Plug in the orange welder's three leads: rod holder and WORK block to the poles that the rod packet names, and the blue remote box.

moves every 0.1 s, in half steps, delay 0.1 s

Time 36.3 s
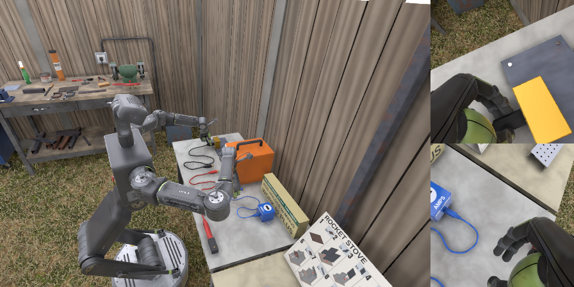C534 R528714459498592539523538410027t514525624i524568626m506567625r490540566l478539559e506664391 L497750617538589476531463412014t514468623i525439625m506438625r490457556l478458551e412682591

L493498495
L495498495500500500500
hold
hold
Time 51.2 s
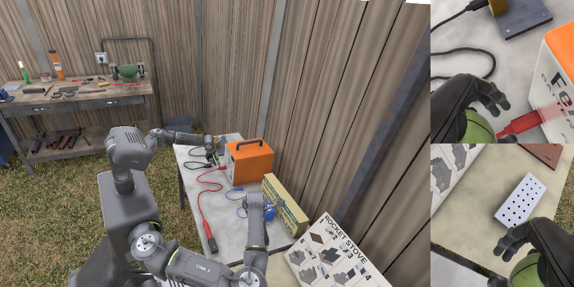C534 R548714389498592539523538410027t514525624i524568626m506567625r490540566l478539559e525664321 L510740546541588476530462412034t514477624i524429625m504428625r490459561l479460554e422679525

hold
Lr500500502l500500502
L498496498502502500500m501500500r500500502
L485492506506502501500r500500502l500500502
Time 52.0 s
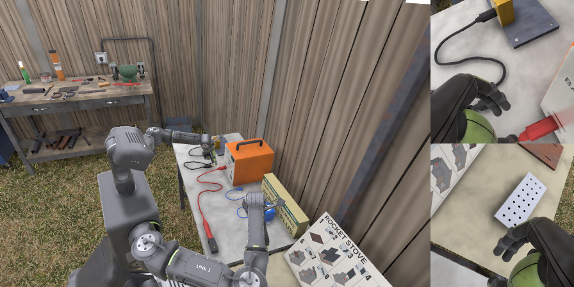C534 R549714389498592539523538410027t514525624i524568626m506567625r490540566l478539559e525664321 L503738549537591482527471408033t515477625i524429625m507429625r490459565l478460558e416677527

L421478539538512511500
L438506531529508508500
L462534519517506506500
L483542508
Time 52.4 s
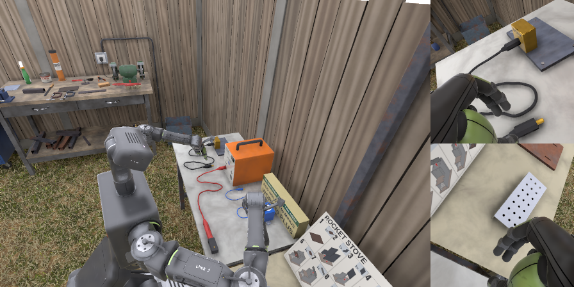C534 R548714389498592539523538410027t514525624i524568626m506567625r490540566l478539559e525664321 L488735558530595503521497402033t515477625i524429625m507429625r490460566l479460559e403675528

L494532501
L500516498
L500504498502500500500
hold
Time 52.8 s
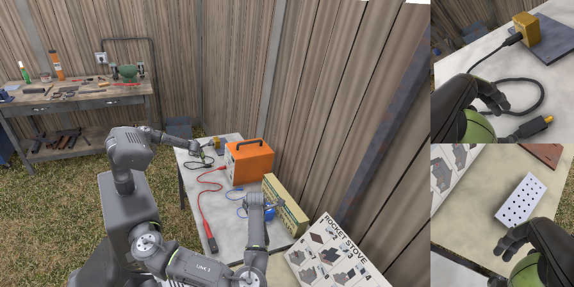C534 R549714389498592539523538410027t514525624i524568626m506567625r490540566l478539559e525664321 L486743559528596505520500402033t515477625i524429625m507429625r490460566l479460559e403677528

hold
L510510499500498500500
L522526499
L532542500498496498500
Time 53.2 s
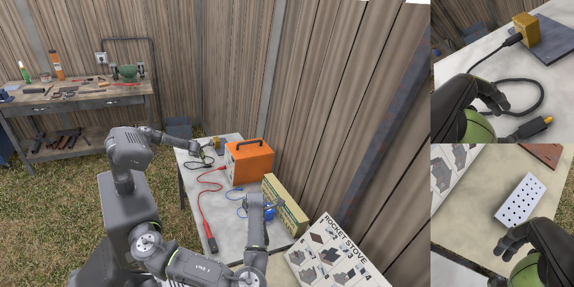C534 R548714389498592539523538410027t514525624i524568626m506567625r490540566l478539559e525664321 L487744559528596506520500402033t515477625i524429625m507429625r490460566l479460559e404678528

L530548500
L518544500500498500500
L504534499e518512496
L498516498e512500498
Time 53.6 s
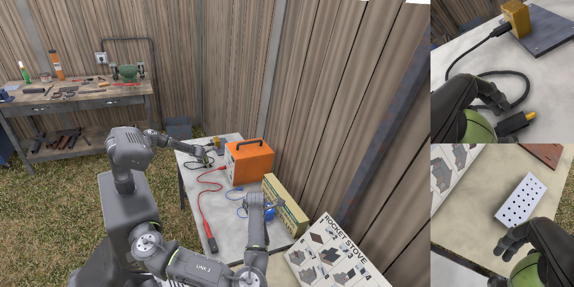C534 R549714389498592539523538410027t514525624i524568626m506567625r490540566l478539559e525664321 L493754559529596506522499402033t515477625i524429625m507429625r490460566l479460559e412682527

L500502498e506498499
hold
hold
L498498498t500494500i500505500m500505500
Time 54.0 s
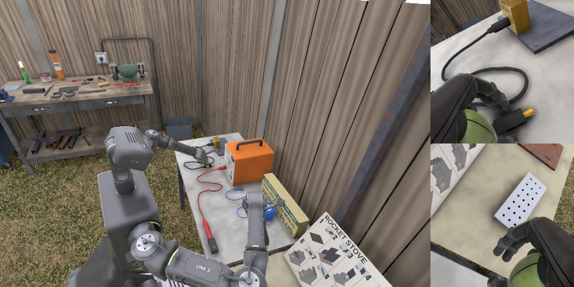C534 R548714389498592539523538410027t514525624i524568626m506567625r490540566l478539559e525664321 L493756559529596506522500402033t515477625i524429625m507429625r490460566l479460559e413683527

L496498499
Lt500494500i500505500m500505500
Lt500495500i500505500m500505500
Lt500495500i500505500m500505500
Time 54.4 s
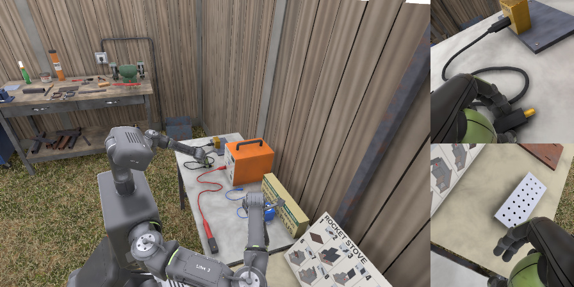C534 R548714389498592539523538410027t514525624i524568626m506567625r490540566l478539559e525664321 L492756559529596506522500402022t515471625i524434625m507434625r490460566l479460559e413683527

Lt500495500i500506500m500505500
Lt500494498i499503499m500502499
Lt501483494i498507497m499506496r500499498l500500499
Lt502473489i498512495m499511494r500500497l500500497
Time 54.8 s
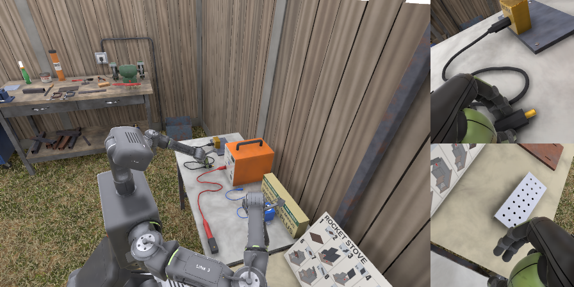C534 R548714389498592539523538410027t514525624i524568626m506567625r490540566l478539559e525664321 L492756559529596506522500402018t515470625i524437626m507437626r490460566l479460559e413683527

L498494498t503472488i498514495m499513494
L500478498t503473489r500500497
L502460498r500500497l501499498
L500444498l501499498
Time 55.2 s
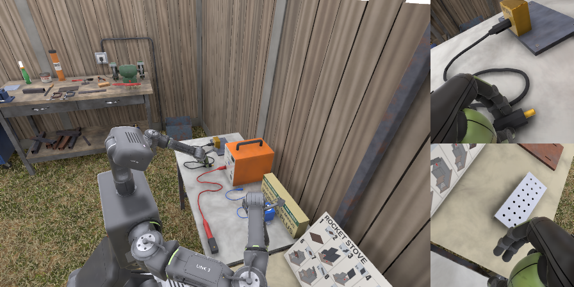C534 R549714389498592539523538410027t514525624i524568626m506567625r490540566l478539559e525664321 L493754559528596506522500402015t515467624i524437625m506437625r490460562l479460556e412682527

L501432494r500500497l501499498
L505426477496498499500m499514494l500500498
L512426454490498497500
L518438427483496496500r500499497l500500498e512474500
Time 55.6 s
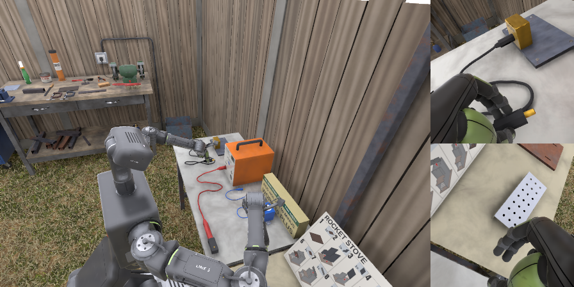C534 R548714389498592539523538410027t514525624i524568626m506567625r490540566l478539559e525664321 L494740556529596504523497403015t515467624i524437625m506437625r491460559l479459553e410678528

L525454404477496495500
L529480389475494493500
L529506387473494494500r499499499l500499499
L526532396473494494500
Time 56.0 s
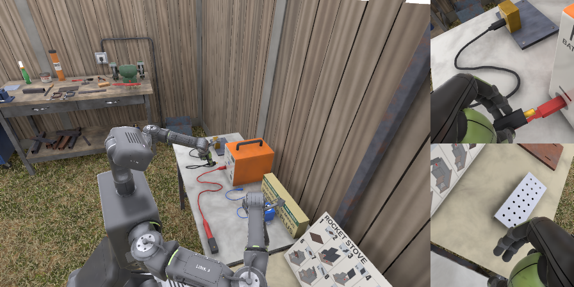C534 R549714389498592539523538410027t514525624i524568626m506567625r490540566l478539559e525664321 L500733535534593490526480405015t515467624i524437625m506437625r491459557l479459552e414675527

L526548406475496493500e535520491
L527552430481496496500r500498499
L530544456488498498500
L530532482
